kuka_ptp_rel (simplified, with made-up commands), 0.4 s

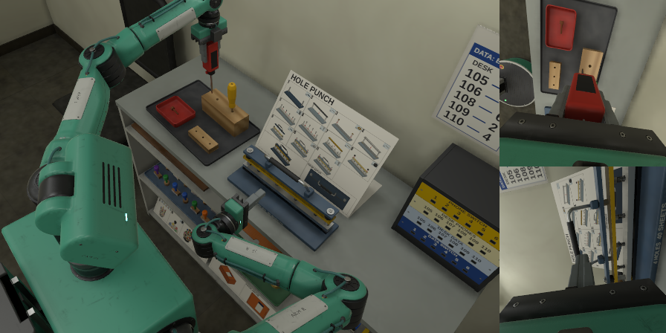R joints 69 7 -108 115 -25 -106 9, 523 92 162, 99 13 -1, -1 0 -100, 0. L joints 97 52 -83 53 87 -103 -86, 697 562 281, -1 -1 -100, 100 4 -1, 42. Torso joints 637. Base. Camera 29 -411 1151, 42 47 -78, 77 -63 3

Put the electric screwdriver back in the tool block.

R: PTP_REL {A1 0.00, A2 -0.08, A3 -0.01, A4 0.00, A5 -0.01, A6 -0.07, A7 -0.05}
L: PTP_REL {A1 -0.16, A2 -3.37, A3 0.02, A4 -6.61, A5 -0.99, A6 0.67, A7 -3.31}
L: GRIP(31.7)
